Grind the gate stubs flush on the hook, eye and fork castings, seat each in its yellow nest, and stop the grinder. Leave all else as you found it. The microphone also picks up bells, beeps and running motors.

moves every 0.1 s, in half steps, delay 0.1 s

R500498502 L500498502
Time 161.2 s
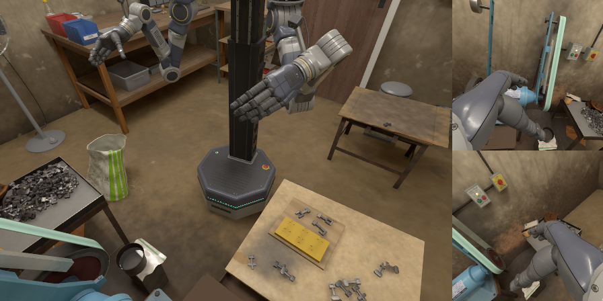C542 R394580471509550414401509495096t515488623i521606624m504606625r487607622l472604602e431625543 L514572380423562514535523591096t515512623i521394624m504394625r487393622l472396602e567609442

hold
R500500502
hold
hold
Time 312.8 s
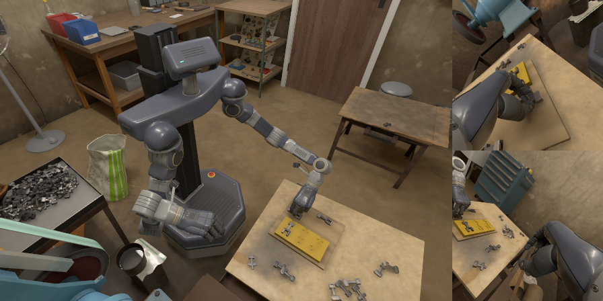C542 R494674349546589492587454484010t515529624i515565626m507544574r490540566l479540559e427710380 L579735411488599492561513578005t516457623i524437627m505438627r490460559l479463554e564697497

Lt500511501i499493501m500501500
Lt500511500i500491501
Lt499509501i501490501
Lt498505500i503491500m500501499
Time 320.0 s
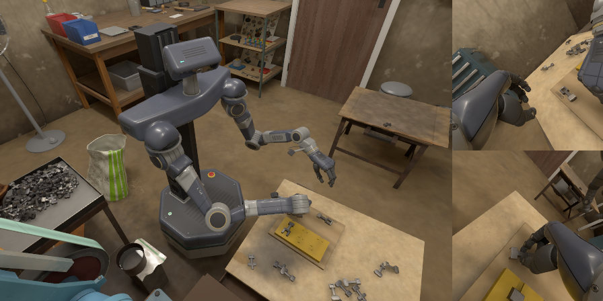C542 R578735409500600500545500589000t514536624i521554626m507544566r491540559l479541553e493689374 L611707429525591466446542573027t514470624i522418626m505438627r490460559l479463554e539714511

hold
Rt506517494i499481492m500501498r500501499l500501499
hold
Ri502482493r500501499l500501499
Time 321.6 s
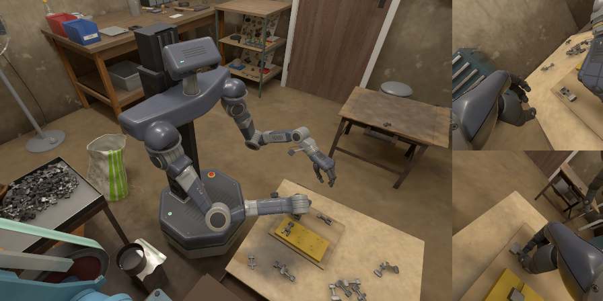C542 R577735409500600500545500589000t518535624i516554626m507545563r490542556l479540553e493689374 L611707429525591466446542573027t514470624i522418626m505438627r490460559l479463554e539714512

R500476500 Lt501504500i502514499m501494498r500500504l500499504
R500456498500502500500e506482487
R502458489500512500500e499484484
R504474481500522500500 Li500503500r500500502
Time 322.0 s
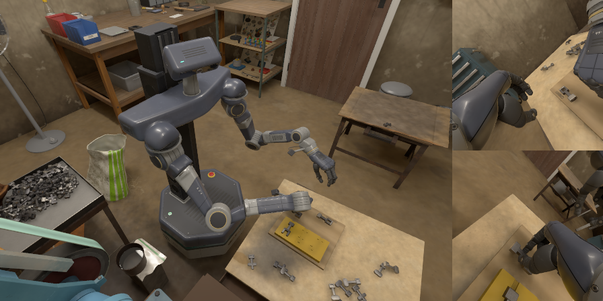C542 R578729409500600500547500588000t519535624i516555626m507545563r490542556l479540553e494688373 L611707429525591466446542573027t515473624i524431625m506433625r490460562l479462557e539714512

R509486474500530500500 Lr500500502l500500501
R510492469500534500500 Lr500500502l500500501
R510494467500536500500 Lr500500502
R510494467500538498500 Ll500499501
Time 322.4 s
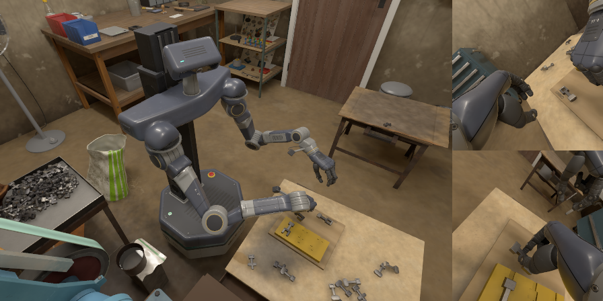C542 R580727403499600500566500575000t519535624i516555626m507545563r490542556l479540553e491688370 L611707429525591466446542573027t515474624i523432625m506432625r490460565l478462559e539713511

R510496467500538498500
R510496467500536500500
R510496469500536500500
R510496467500536500500e490500492
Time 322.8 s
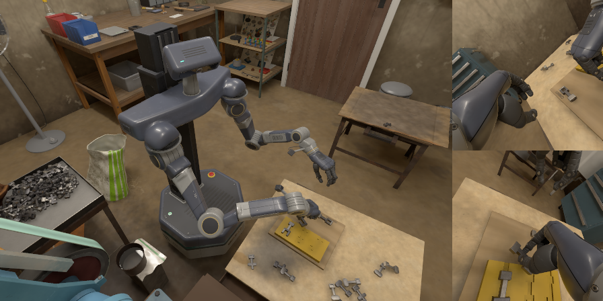C542 R583726396500600500584500554000t519535624i516555626m507545563r490542556l479540553e488690369 L611707429525591466446542573027t515474624i523432625m506432625r490460566l478461560e539713511

R510494467500536498500e492498491
R510494467500536498500
R510496467500536500500
R510496467500538500500
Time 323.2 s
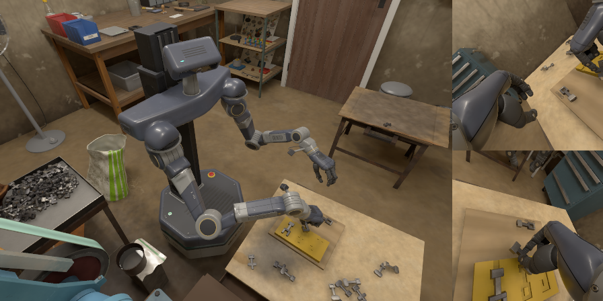C542 R585725388500600500596500529000t519535624i516555626m507545563r490542556l479540553e486690367 L611706429525591466446542573027t515474624i523432625m506432625r490460566l478461560e539713511

R510494469500538500500
R510494469498536500500
R510496467498536500500
R510496467500536500500
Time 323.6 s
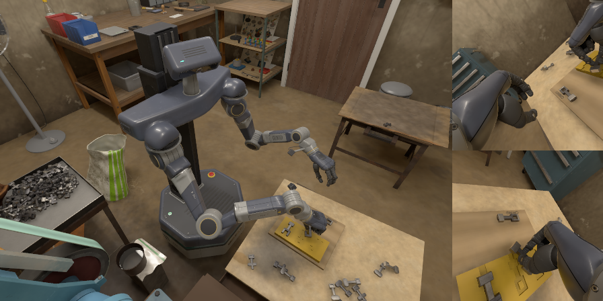C542 R588725381500600500600500501000t519535624i516555626m507545563r490542556l479540553e486690368 L611707429525591466446542573027t515474624i523432625m506432625r490460566l478461560e539713511

R510496467500536500500
R510494467500536500500
R510494467500536498500e515488501
R510496469498538498500e517486503
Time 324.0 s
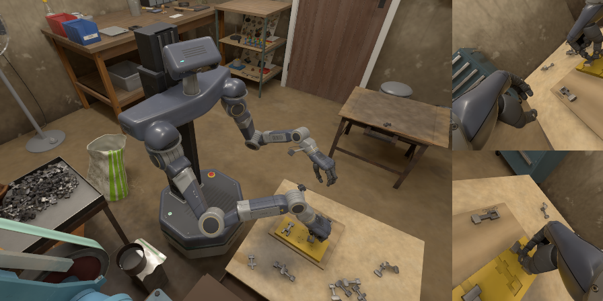C542 R590724374500600501596500473000t519535624i516555626m507545563r490542556l479540553e488689369 L611707429525591466446542573027t515474624i523432625m506432625r490460566l478461560e539713511

R511498471498538500500
R509500474500534500500
R504508481500522500500
R500516490
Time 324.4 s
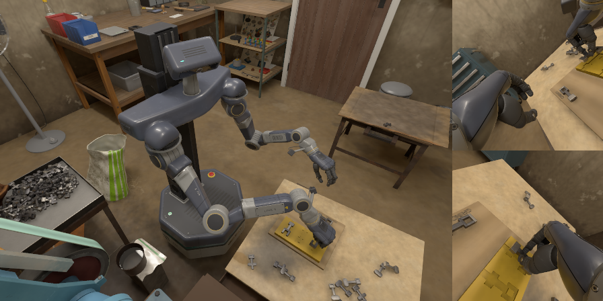C542 R592724369500600500587500451000t519535624i516555626m507545563r490542556l479540553e492686370 L611707429525591466446542573027t515474624i523432625m506432625r490460566l478461560e539713511

R499522496
R500524500
hold
R498502500
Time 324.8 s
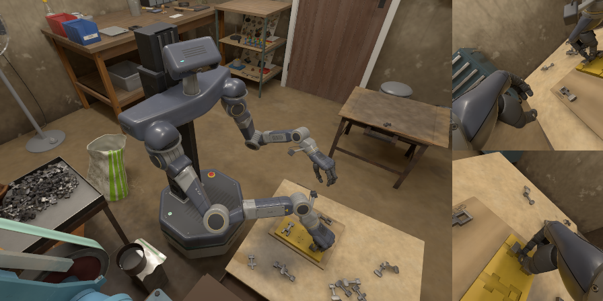C542 R593730367500600500585500448000t519535624i516555626m507545563r490542556l479540553e492688371 L611707429525591466446542573027t515474624i523432625m506432625r490460566l478461560e539713511

hold
R498498500
hold
hold
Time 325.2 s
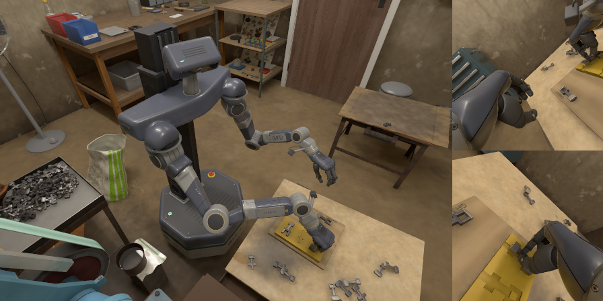C542 R593730367500600500585500448000t519535624i516555626m507545563r490542556l479540553e492688371 L611707429525591466446542573027t515474624i523432625m506432625r490460566l478461560e539713511

hold
R498498500498490500500
R498500502498482502500
R498500500498488502500
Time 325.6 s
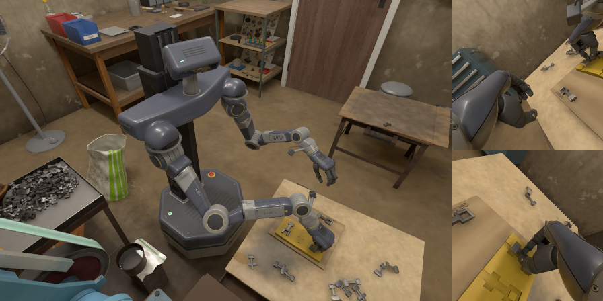C542 R593730367500600499588500452000t519535624i516555626m507545563r490542556l479540553e492688371 L611707429525591466446542573027t515474624i523432625m506432625r490460566l478461560e539713511

R498500500
R498500500
R498500500
R498500500
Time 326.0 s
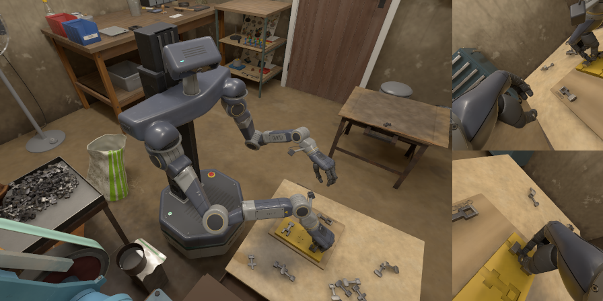C542 R593730367499600499590501455000t519535624i516555626m507545563r490542556l479540553e491688371 L611707429525591466446542573027t515474624i523432625m506432625r490460566l478461560e539713511

R498502500
hold
R498502500
hold
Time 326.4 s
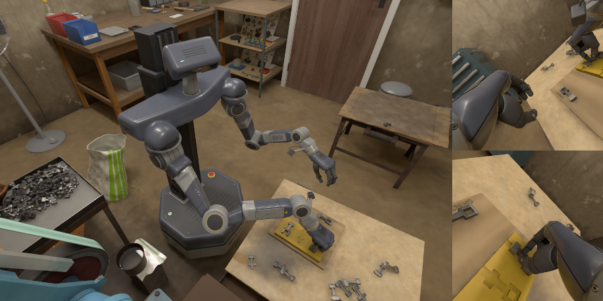C542 R593731367499600499589500455000t519535624i516554626m507545563r490542556l479540553e491688371 L611706429525591466446542573027t515474624i523432625m506432625r490460566l478461560e539713511

hold
hold
Rt502516494i503485494l500499501
Rt501507498i501493498
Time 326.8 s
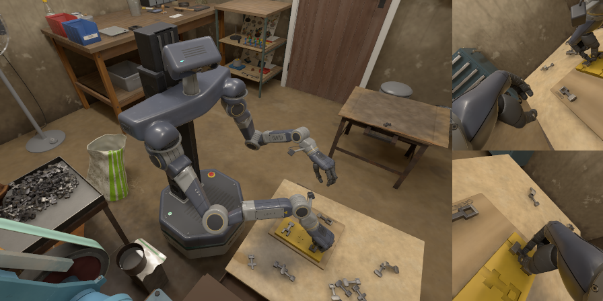C542 R593731367499600499589500455000t519535624i516554626m507545563r490542556l479540553e491688371 L611707429525591466446542573027t515474624i523432625m506432625r490460566l478461560e539713511

Rt500499500i499500500l500501500
R500502500t500498500i499502500l500501499
Rt500497500i500503500
Rt500497500i500504500l501500500
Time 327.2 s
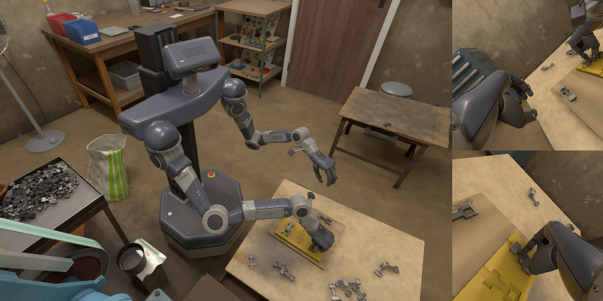C542 R593731367499600499589500455002t519532625i516556626m507545563r490543556l478540553e491688371 L611707429525591466446542573027t515474624i523432625m506432625r490460566l478461560e539713511

R498500500t498493500i499511500m500500502r500499502l501500502
Rt497495500i498513499m500499507r500498506l500500502
Rt497499500i498512499m500500505r500499505l500499505
Ri499508499m500500503r500499503
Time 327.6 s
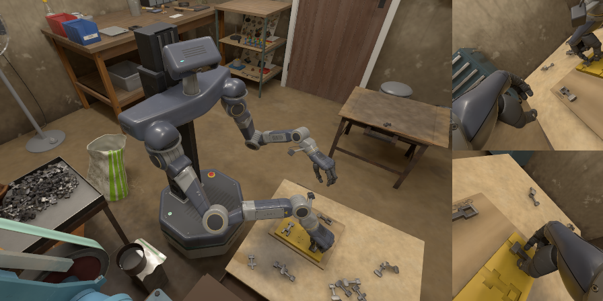C542 R593731367499600499589500455013t517527625i515566625m507544567r490541560l478540554e491688371 L611707429525591466446542573027t515474624i523432625m506432625r490460566l478461560e539713511

Rt498502499i500499500m500498504r500500502l501500504
Ri501496501m499499505r500500502
Rt498502500m499500505r500500502
Rt499500500i500497500m500501502r500500502
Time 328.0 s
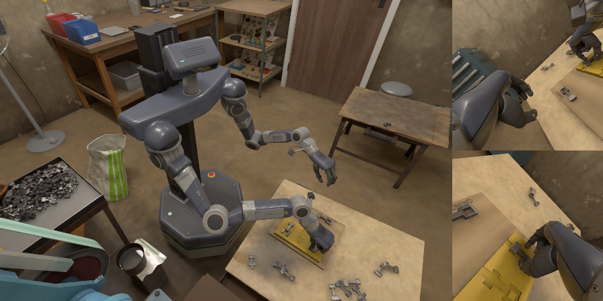C542 R593731367499600499589500455011t515529624i515568625m506543572r490541563l479539559e491688371 L611707429525591466446542573027t515474624i523432625m506432625r490460566l478461560e539713511

Ri500497500m500501501r500500502
Ri500497500r500500502
R498494500i500497500
R498486500500498500500i500497499
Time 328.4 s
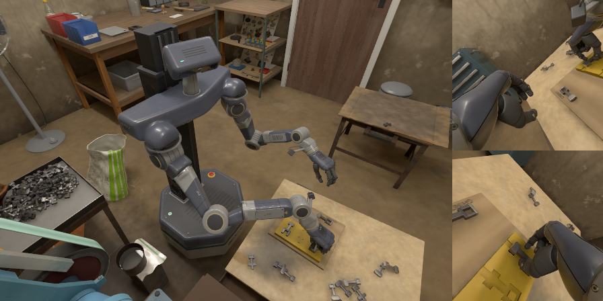C542 R593731367499600499589500455011t515529624i515566626m506544574r490541565l479539559e491688371 L611707429525591466446542573027t515474624i523432625m506432625r490460566l478461560e539713511

R496476501
R491470504i500501500
R485468507
R483468509
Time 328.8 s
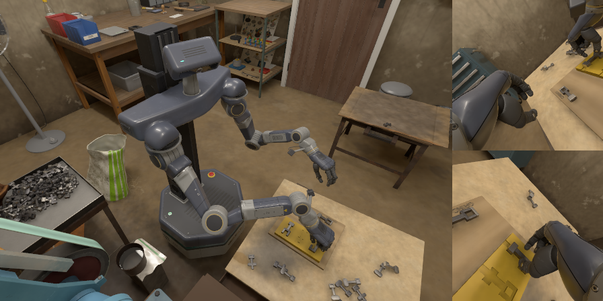C542 R591726368499600499590500456010t515529624i515564625m506544574r490541566l479539559e491688370 L611707429525591466446542573027t515474624i523432625m506432625r490460566l478461560e539713511

R485476509
hold
hold
hold
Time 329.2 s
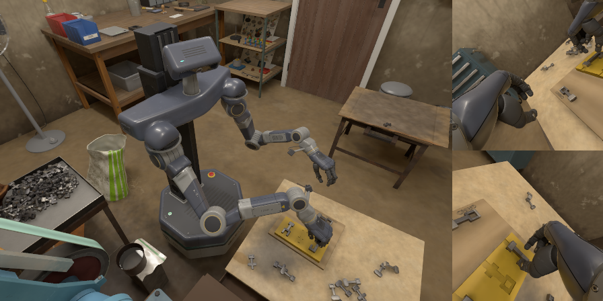C542 R589722369499600499590500456011t515529624i515565625m506544574r490541566l479539559e490688369 L611707429525591466446542573027t515474624i523432625m506432625r490460566l478461560e539713511

hold
hold
hold
hold
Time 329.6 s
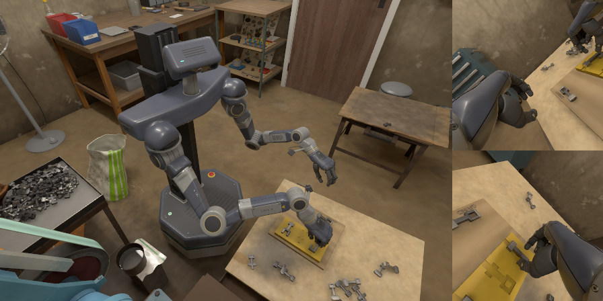C542 R589722369499600499590500456011t515529624i515565625m506544574r490541566l479539559e490688369 L611707429525591466446542573027t515474624i523432625m506432625r490460566l478461560e539713511

hold
hold
hold
hold
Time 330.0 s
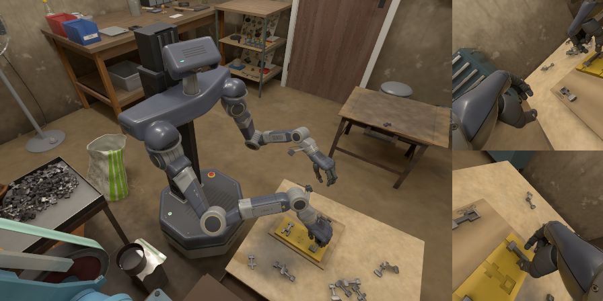C542 R589722369499600499590500456011t515529624i515565625m506544574r490541566l479539559e490688369 L611707429525591466446542573027t515474624i523432625m506432625r490460566l478461560e539713511

hold
hold
hold
hold
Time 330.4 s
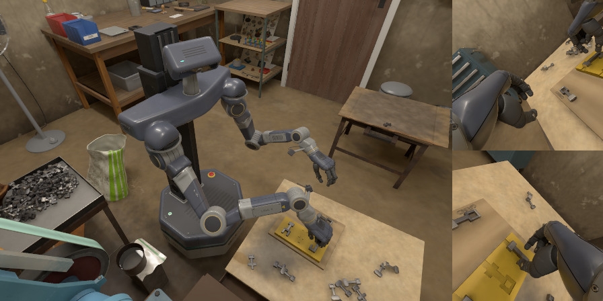C542 R589722369499600499590500456011t515529624i515565625m506544574r490541566l479539559e490688369 L611707429525591466446542573027t515474624i523432625m506432625r490460566l478461560e539713511

hold
hold
hold
hold
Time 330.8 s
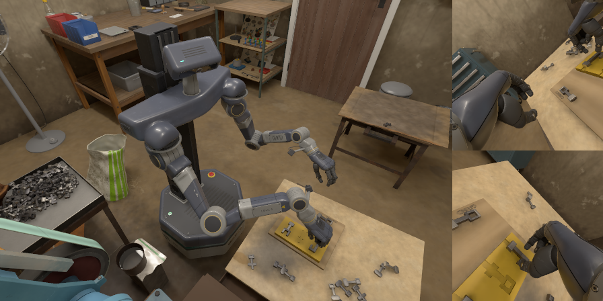C542 R589722369499600499590500456011t515529624i515565625m506544574r490541566l479539559e490688369 L611707429525591466446542573027t515474624i523432625m506432625r490460566l478461560e539713511

hold
hold
hold
hold
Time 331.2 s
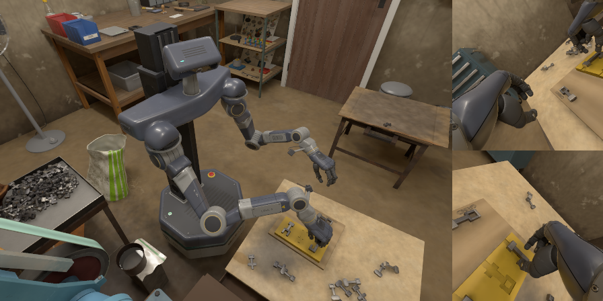C542 R589722369499600499590500456011t515529624i515565625m506544574r490541566l479539559e490688369 L611707429525591466446542573027t515474624i523432625m506432625r490460566l478461560e539713511

hold
hold
hold
hold
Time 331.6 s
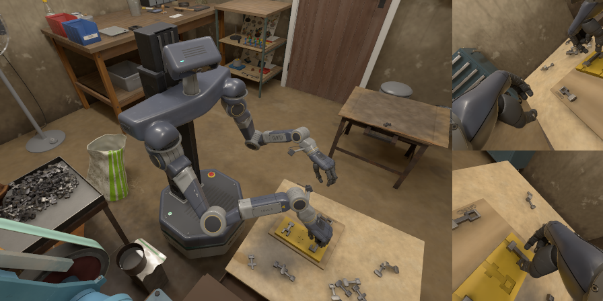C542 R589722369499600499590500456011t515529624i515565625m506544574r490541566l479539559e490688369 L611707429525591466446542573027t515474624i523432625m506432625r490460566l478461560e539713511

hold
hold
hold
R491458498e501484485 L497502496506514499500
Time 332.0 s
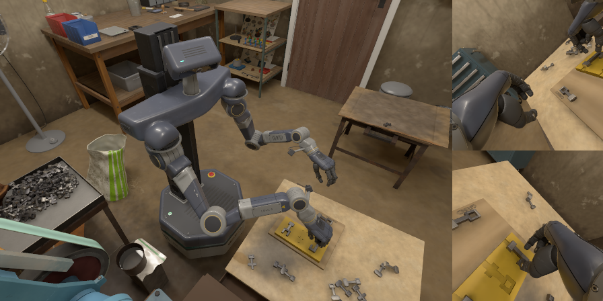C542 R589722369499600499590500456011t515529624i515565625m506544574r490541566l479539559e490688369 L611707429525591466446542573027t515474624i523432625m506432625r490460566l478461560e539713511

R479422496500500498500e495478474 L497504494512528500500
R449424492498496492500e466500470 L495504497514534499500
R420448485498492488500e431528469 L495504495514534499500
R404460480495492487500 L495504495514534499500
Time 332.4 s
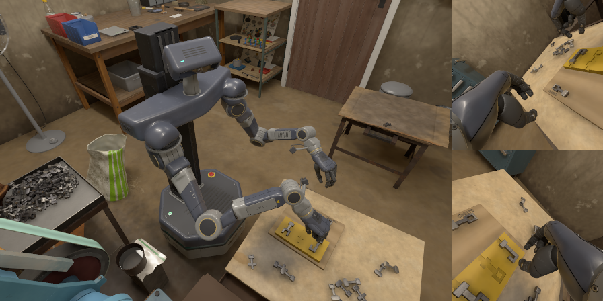C542 R582709368503600498591496458011t515529624i515565625m506544574r490541566l479539559e487686365 L611708428519593469462536585027t515474624i523432625m506432625r490460566l478461560e546710514

R400462481495492487500 L495504495515534501500
R400462481498492488500 L495504495515534501500
R400462481498492488500 L495504495512534500500
R400462481498492488500 L497504494512532500500
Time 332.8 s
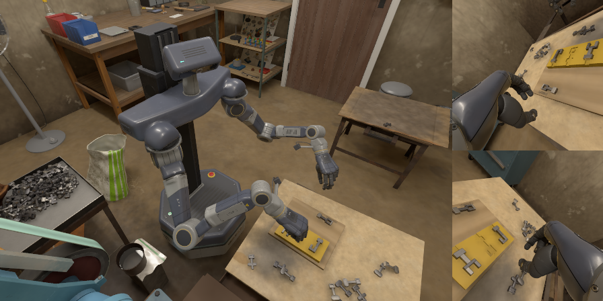C542 R561701363514599495592486463011t515529624i515565625m506544574r490541566l479539559e468695361 L609709427512596476486526596027t515474624i523432625m506432625r490460566l478461560e555703515

R400462481496492489500e416526508 L497504494514532499500
R400462481495492487500 L495504495514534499500
R400462481497492486500 L495506495514534499500
R400462481498490488500 L495506495514534499500
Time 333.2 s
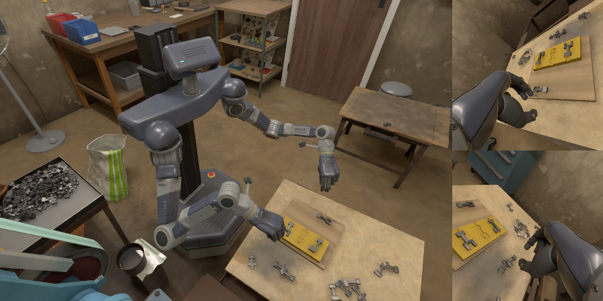C542 R540693359524597493592475469011t515529624i515565625m506544574r490541566l479539559e449702363 L609711426507598483511516598027t515474624i523432625m506432625r490460566l478461560e563696513

R400462481496490489500 L495504495515534501500
R400462481495492487500 L495504495515534501500
R400462481497492486500 L497506494512532500500
R400462481498492488500 L495506495512532500500
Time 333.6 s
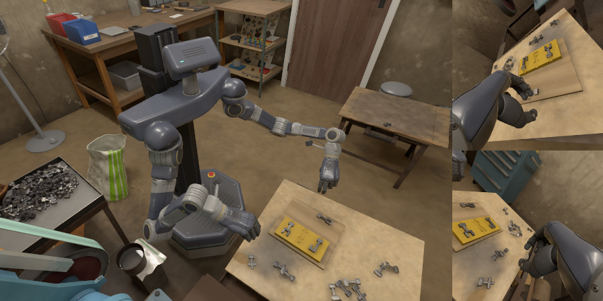C542 R519684355534593492590465476011t515529624i515565625m506544574r490541566l479539559e435707372 L608712425503600493536506593027t515474624i523432625m506432625r490460566l478461560e571688507

R400460481498492488500e452502526 L495504495514534499500
R400460481497492486500e456500523 L495504495514534499500
R407464482498492488500e463498519 L495504495512532500500
R441478489498494492500e480498510 L496504499508518500500
